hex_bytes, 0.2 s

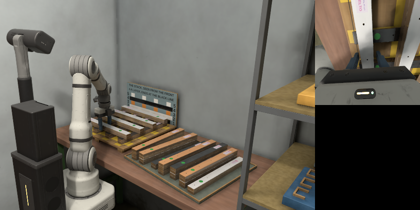R -289 621 1539, 0 100 -1, 65 0 76, 52. Base. Camera 694, 1 30 95, 100 -2 0

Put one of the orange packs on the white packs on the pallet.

7E68046D080080081C869800800800
